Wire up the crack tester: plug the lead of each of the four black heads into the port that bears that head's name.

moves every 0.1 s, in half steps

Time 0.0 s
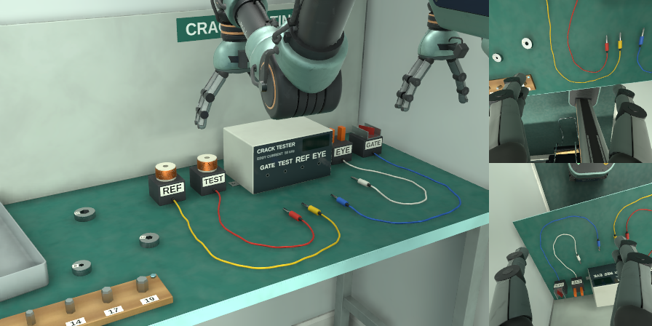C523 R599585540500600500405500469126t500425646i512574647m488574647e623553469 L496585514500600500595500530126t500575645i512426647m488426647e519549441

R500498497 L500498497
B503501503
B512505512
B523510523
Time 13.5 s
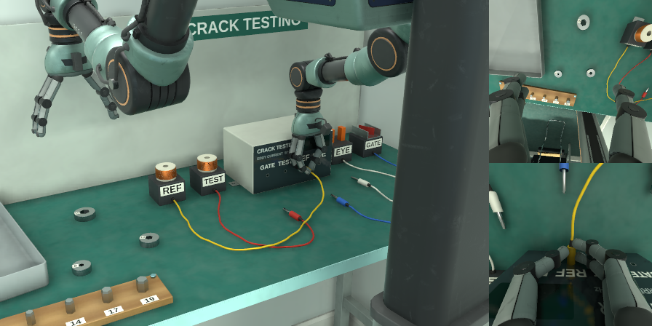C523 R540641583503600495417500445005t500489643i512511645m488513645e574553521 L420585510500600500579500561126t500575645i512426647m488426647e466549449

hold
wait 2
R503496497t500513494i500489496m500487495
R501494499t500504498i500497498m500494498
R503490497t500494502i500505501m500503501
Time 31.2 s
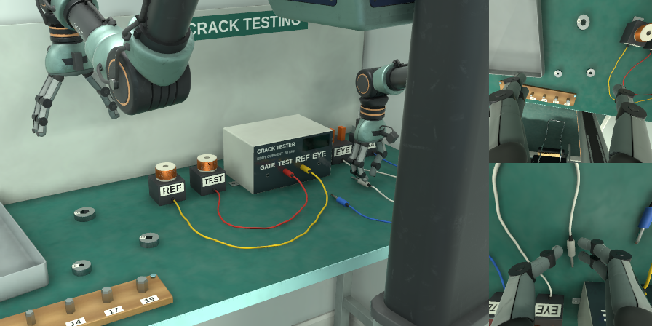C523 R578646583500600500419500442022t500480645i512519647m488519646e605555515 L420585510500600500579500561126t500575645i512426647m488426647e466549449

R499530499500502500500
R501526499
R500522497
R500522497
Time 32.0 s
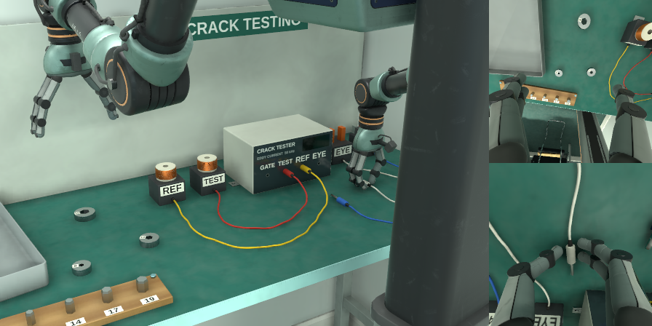C523 R577651583501600501418501442022t500479645i512519645m488519646e600555517 L420585509500600500579500561126t500575645i512426647m488426647e466549449

R503528497t500516495i500489497m500489497
Rt500515494i500489497m500489497
Rt500508497i500493499m500493499
Rt500504499i500496500m500496500
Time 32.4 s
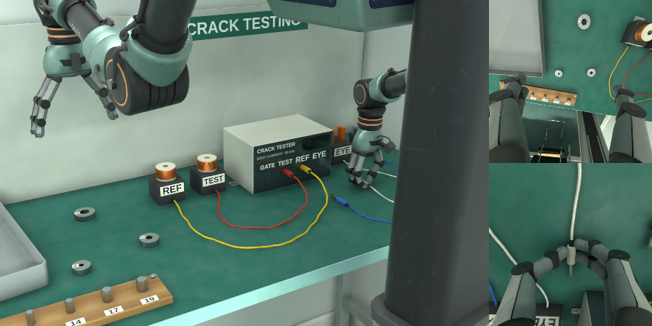C523 R577651583500600501418500442008t500488642i512513643m488513643e599555517 L420585509500600500579500561126t500575645i512426647m488426647e466549449

Rt500510497i500492499m500492499
Rt500513495i500490497m500489497
Ri500489497
Rt500514494m500488497
Rt500513494
hold
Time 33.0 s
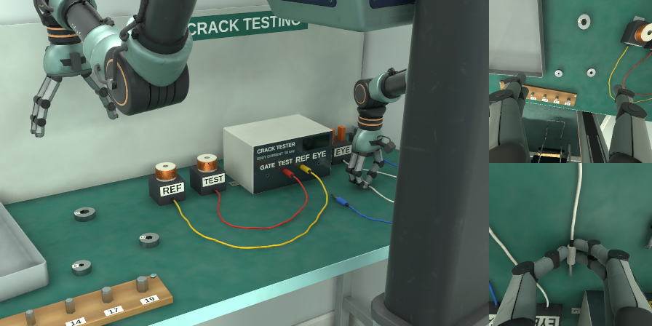C523 R577651583500600501418500442007t500489642i512513643m488513644e599555517 L420585509500600500579500561126t500575645i512426647m488426647e466549449

R507522496
R507514496
R507502496
R507488496
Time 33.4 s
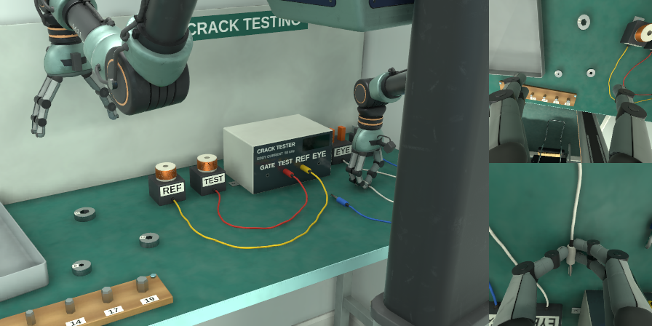C523 R577651583500600500418500442006t500489642i512512644m488513644e600555517 L420585510500600500579500561126t500575645i512426647m488426647e466549449

R505470493t500514494i500489496m500488496
R491450487500500500500t500512495i500490497m500489496
R478440479t500508497i500493498m500492497
R460440472
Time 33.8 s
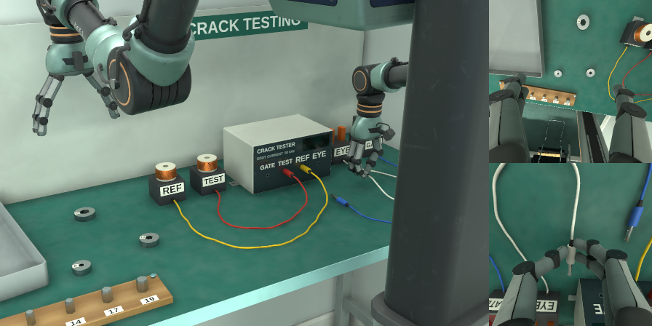C523 R575643581500600500418500442007t500489643i512512645m488513645e606555513 L421584510500600500579500561126t500575645i512426647m488426647e466549449

R445450469499498499500t500510496i500492497m500491497
R431476479t500512494i500490496m500490496
R428498493497500500500t500511495i500491496m500491496
R446514506t500510496i500492497m500491497
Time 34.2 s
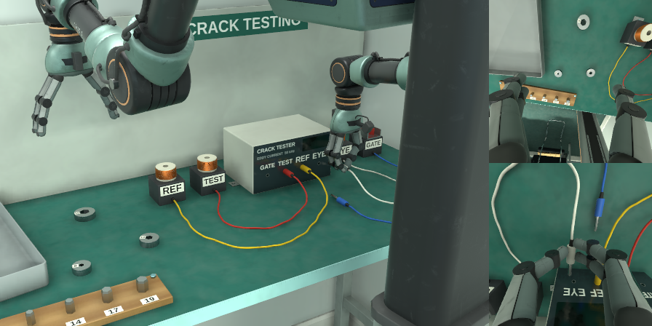C523 R562637577501600499419500442006t500488643i512512645m488513645e599558510 L420585510500600500579500561126t500575645i512426647m488426647e466549449

R467520517497500500500
R484518515
R493510510
hold
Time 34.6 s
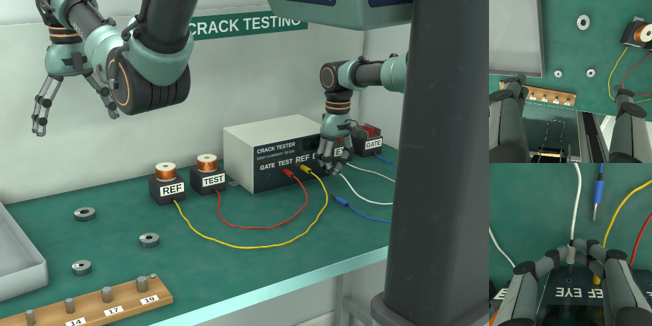C523 R556641580501600497419499442007t500488643i512512645m488513645e591557514 L420585510500600500579500561126t500575645i512426647m488426647e466549449

R500500500
hold
hold
hold
R497496503501502499500
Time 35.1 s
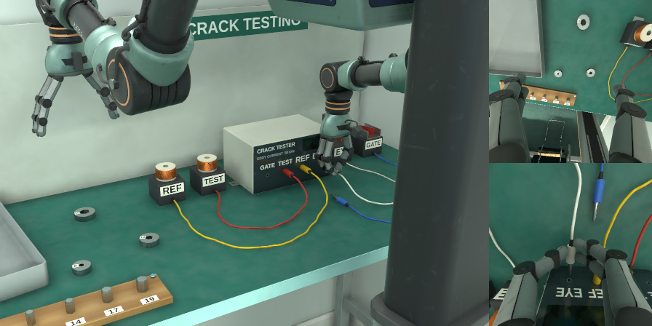C523 R556641581501600498419499442007t500488643i512512645m488513645e591557515 L420585510500600500579500561126t500575645i512426647m488426647e466549449

R494496505
R493498507
R493498510
R491496514
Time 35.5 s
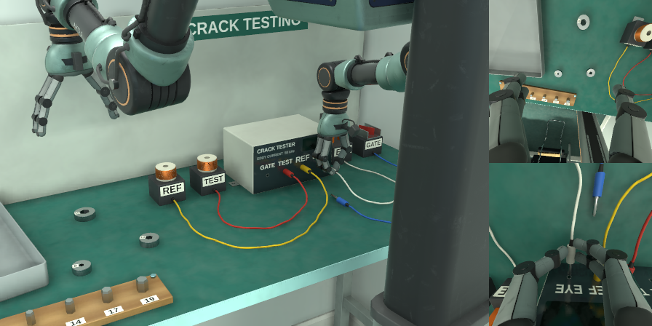C523 R555641583501600498418500442007t500488643i512512645m488513645e589557516 L420585510500600500579500561126t500575645i512426647m488426647e466549449

R491498517
R489498518
R489496518
R494496511
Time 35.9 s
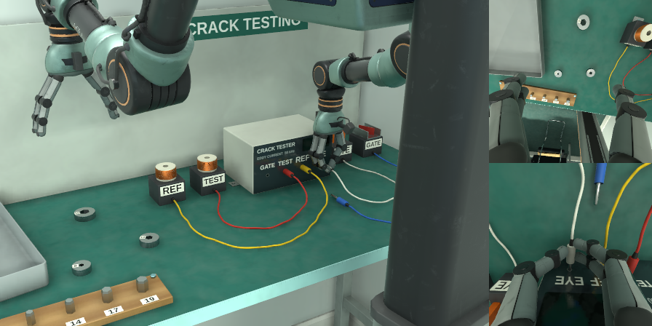C523 R553641587501600498418500442007t500488643i512512645m488512645e585555520 L420585510500600500579500561126t500575645i512426647m488426647e466549449

Rt500513494i500489496m500489495
Rt500515493i500488495m500487494
Rt500517492i500486495m500485494
R499496501
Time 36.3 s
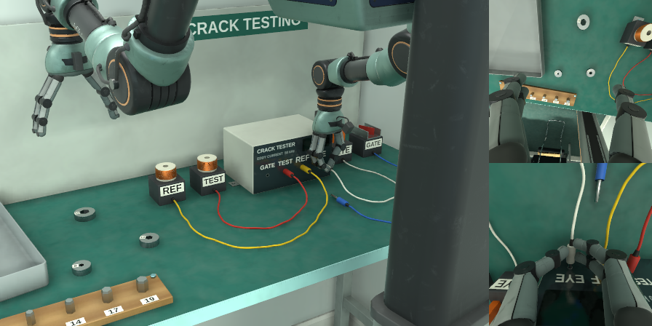C523 R553641587502600498418500442006t500489643i512512645m488512645e584554521 L420585510500600500579500561126t500575645i512426647m488426647e466549449

R494496508i500486494
R489496515
R488494519
R486494524
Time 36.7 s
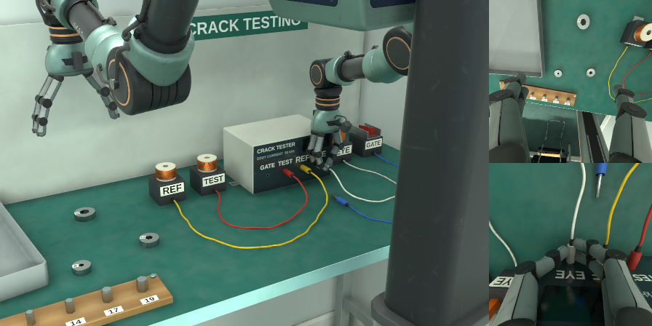C523 R552641589502600497418500442006t500489643i512512645m488512645e582553523 L420585510500600500579500561126t500575645i512426647m488426647e466549449

R488496522
R488494519504500502500
R489494515
hold
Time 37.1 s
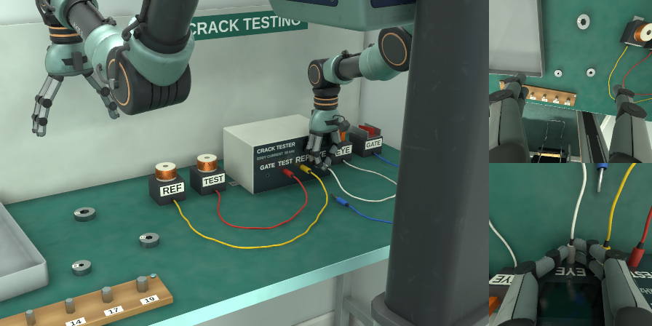C523 R551641590502600497418500442006t500489643i512512645m488512645e580551525 L421584509500600500579500561126t500575645i512426647m488426647e466549449

hold
hold
R494494508
R499494501
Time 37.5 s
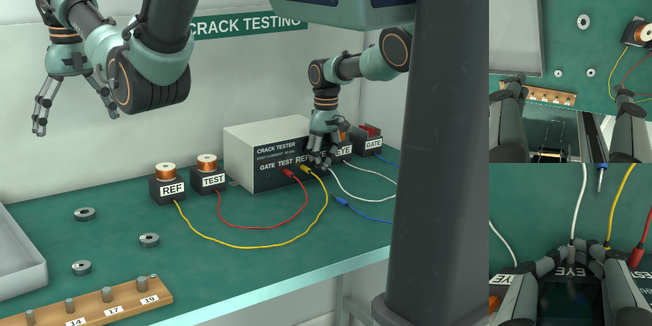C523 R551641590502600498418500442006t500489643i512512645m488512645e580552525 L420585510500600500579500561126t500575645i512426647m488426647e466549449

R499496499
R502496496
hold
hold
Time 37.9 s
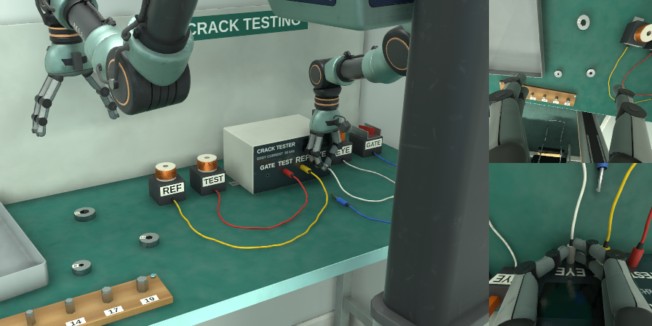C523 R551641590501600499418500442006t500489643i512511645m488512645e582553523 L420585510500600500579500561126t500575645i512426647m488426647e466549449

Rt500511495i500491496m500491496
R499496499t500504499i500497499m500497499
R500492497t500499500i500501500m500501500
R500488494t500498500i500502500m500502500
R503480489t500497500i500503500m500503500
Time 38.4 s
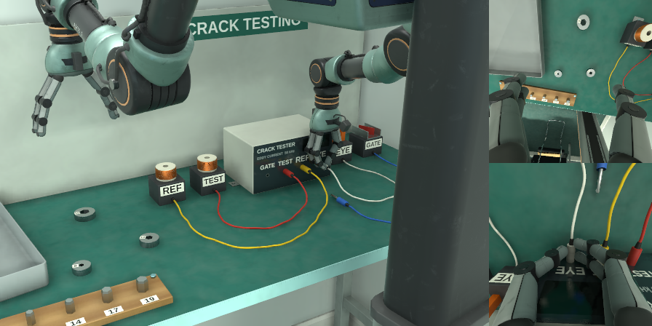C523 R551640590501600499418500442008t500487644i512513646m488513646e583553522 L420585510500600500579500561126t500575645i512426647m488426647e466549449

R506474480t500497500i500503500m500503500
R511470465500502500500t500496501i500504501m500503501
R516470447500504500500t500496501i500504501m500503501
R520476430500506500500t500496501
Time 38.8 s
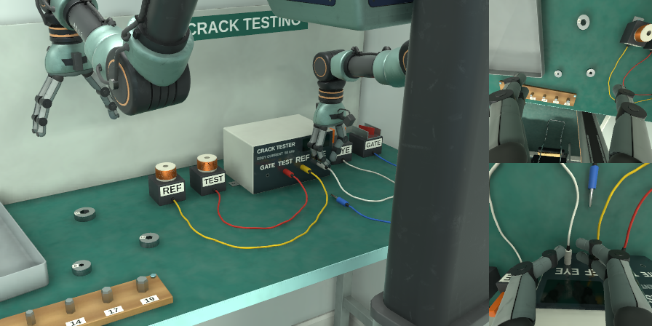C523 R553634583501600499417501444016t500483645i512517646m488517646e590557515 L420585510500600500579500561126t500575645i512426647m488426647e466549449

R522484417501506501500m500502500
R522496415
R520508416499504501500i500501500
R519520417499506501500
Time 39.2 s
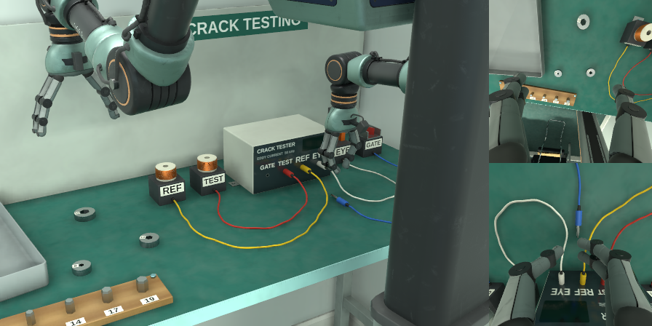C523 R558633565500600500415500447020t500481645i512518646m488519646e602561501 L420585510500600500579500561126t500575645i512426647m488426647e466549449

R519530423500506500500
R512536448500504500500
R502534479500504500500
R497524497
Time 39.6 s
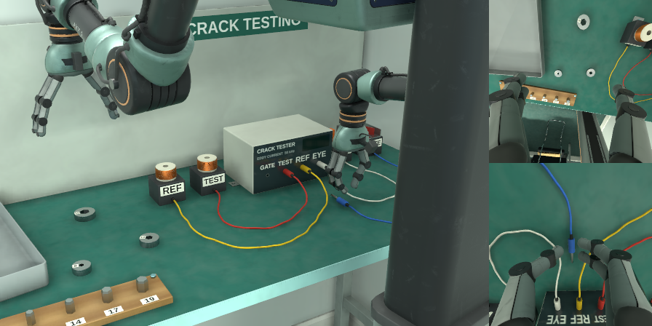C523 R560641554500600500413500450021t500481645i512519646m488519646e605562492 L420585510500600500579500561126t500575645i512426647m488426647e466549449

R497514503501502501500
R500506503
hold
hold
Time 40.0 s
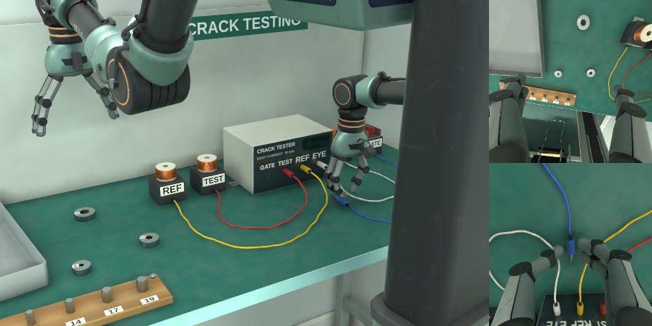C523 R559643555500600500413500451021t500481645i512519646m488519646e604562492 L420585510500600500579500561126t500575645i512426647m488426647e466549449

hold
hold
hold
R500512500500502500500
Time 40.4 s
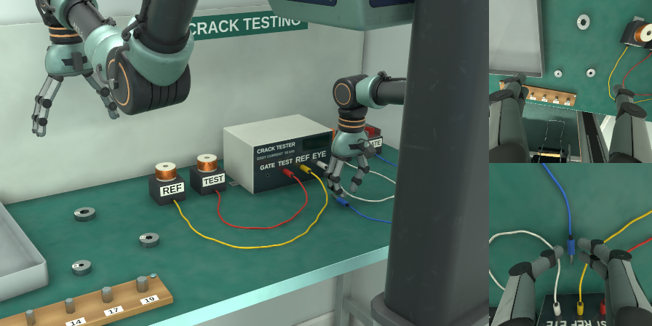C523 R560643555500600500413500451021t500481645i512519646m488519646e604562492 L420585510500600500579500561126t500575645i512426647m488426647e466549449

R500526500500504500500
R500532500
R500530500
R499526499
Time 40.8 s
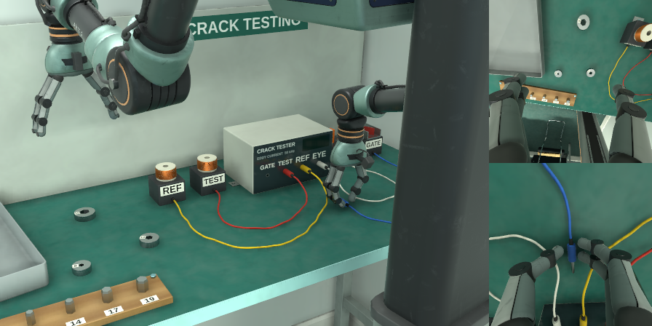C523 R560650555500600500412500452021t500481645i512519646m488519646e601563493 L420585510500600500579500561126t500575645i512426647m488426647e466549449

R500524497
R500522497
R501528499t500499501m500501501
R501528499t500502500i500499500m500499500
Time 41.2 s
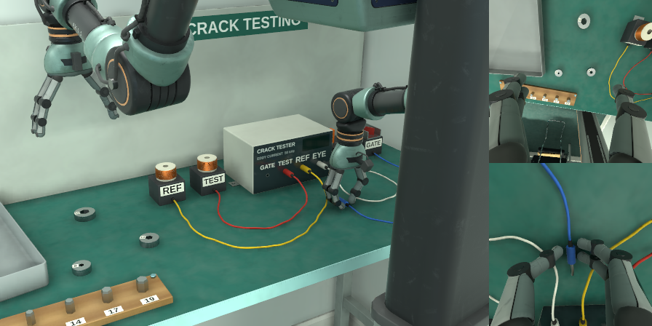C523 R559651555500600501412501452021t500480644i512518645m488518646e599563494 L420584509500600500579500561126t500575645i512426647m488426647e466549449

Rt500507498i500496499m500496499
Rt500513496i500491498m500491498
Rt500518493i500488496m500488496
R504526496t500517494i500488497m500488497
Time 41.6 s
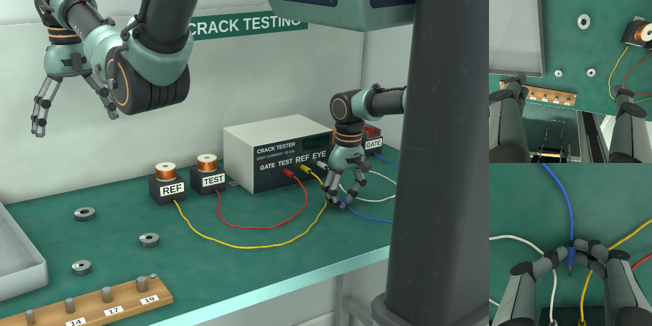C523 R559651555500600501412500452007t500488641i512512643m488513643e599563494 L420585509500600500579500561126t500575645i512426647m488426647e466549449

Rt500513495m500490497
R509522498499502499500
Rt500513495i500490497m500490497
hold
hold
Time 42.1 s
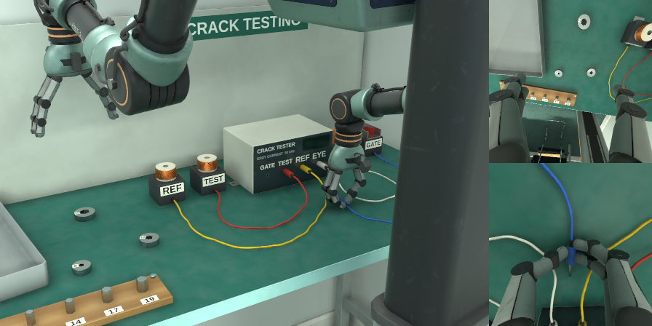C523 R559651556500600501412500453007t500488641i512512643m488512643e599563494 L420585509500600500579500561126t500575645i512426647m488426647e466549449

R507512496
R507500496
R504486496
R499468496500498500500t500514494i500489497m500488497
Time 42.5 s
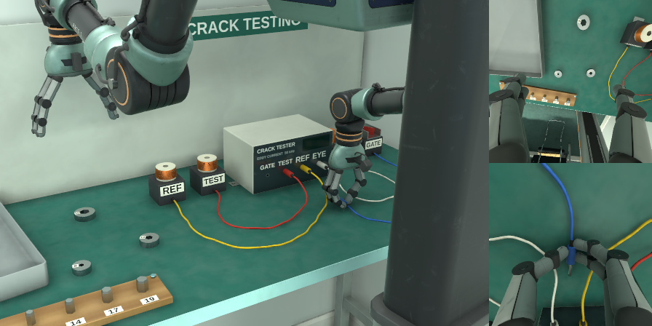C523 R559651555500600500412500453006t500489642i512512644m488513644e600563493 L420585510500600500579500561126t500575645i512426647m488426647e466549449

R479450495500496500500t500512495i500491497m500490497
R462444491500494500500t500508497i500494498m500493498
R439448493500494500500
R420456495499492499500t500509496i500492497m500491497
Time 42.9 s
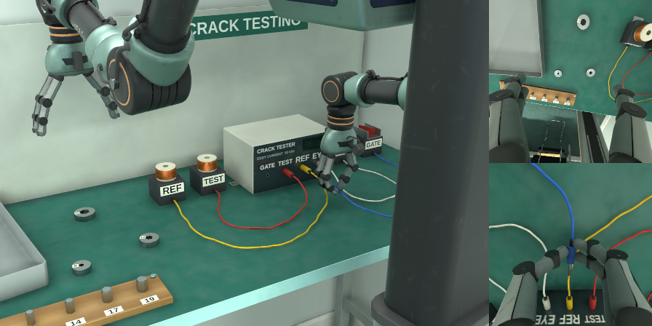C523 R551640554500600500414500449007t500488643i512512644m488513645e597564492 L421584510500600500579500561126t500575645i512426647m488426647e466549449

R411470501499492499500t500510496i500492498
R409482505499492499500
R412496511499492499500
R419506518499492501500
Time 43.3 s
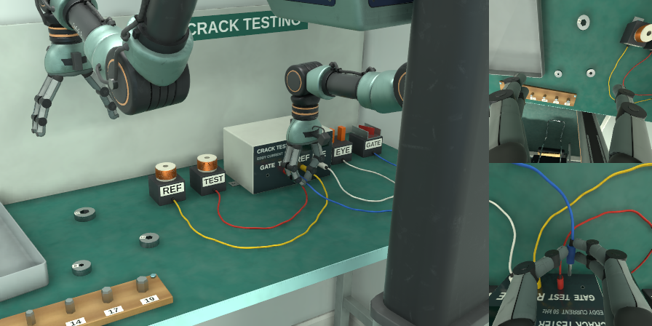C523 R534636555501600499417500445007t500488643i512512645m488513645e579564494 L420585510500600500579500561126t500575645i512426647m488426647e466549449

R440516523499494501500
R465520524500496500500t500513494i500490496m500489496
R481516518500496500500t500515493i500488495m500487495
R493510510t500514494i500489496m500489496
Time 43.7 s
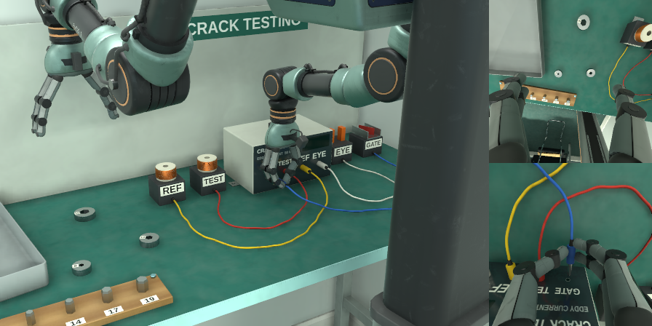C523 R522640561502600498419500441006t500489643i512512645m488512645e569560501 L420585510500600500579500561126t500575645i512426647m488426647e466549449

R498504504t500510496i500491497m500491497
hold
hold
Rt500512495m500490496
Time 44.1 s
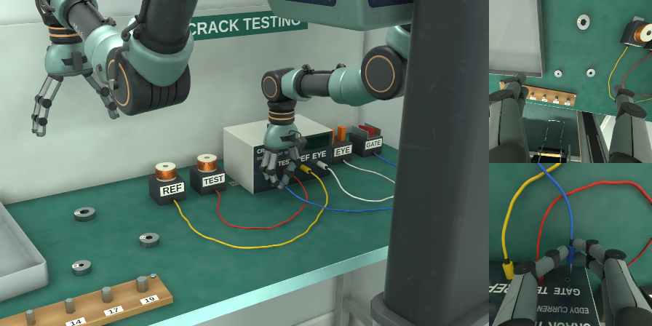C523 R522641561501600498420500441006t500488644i512512646m488512646e568560502 L420585510500600500579500561126t500575645i512426647m488426647e466549449

R501500499
hold
R501498499
hold
R500498500
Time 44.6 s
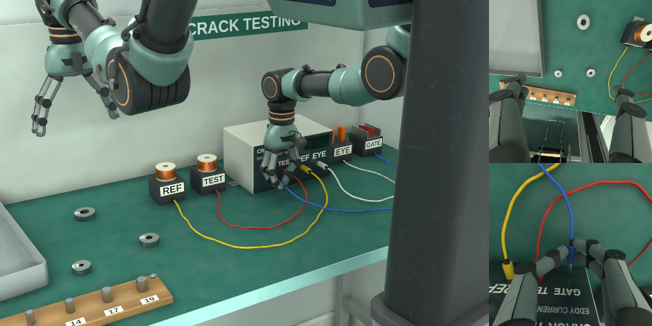C523 R522641562501600498419500441006t500489644i512512646m488513646e568560502 L420585510500600500579500561126t500575645i512426647m488426647e466549449

R500498506500504500500i500490496
R497496511
R495496513
R492498512
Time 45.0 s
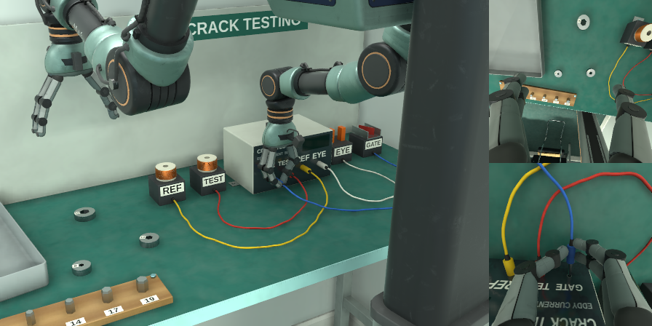C523 R521641564501600498418500442006t500489644i512512646m488513646e567559504 L420585510500600500579500561126t500575645i512426647m488426647e466549449

R491498514
R489496518
R489498518
R492496515
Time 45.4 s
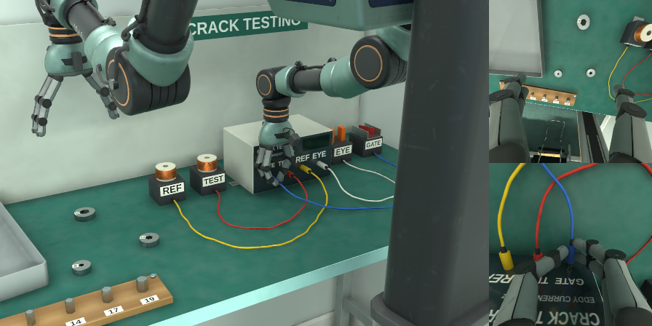C523 R519641567502600497418500442006t500489644i512512646m488512646e564557509 L420585510500600500579500561126t500575645i512426647m488426647e466549449

Rt500514494i500488495m500488496
Rt500516492i500486494m500486495
R499498501t500518491i500485493m500485494
hold
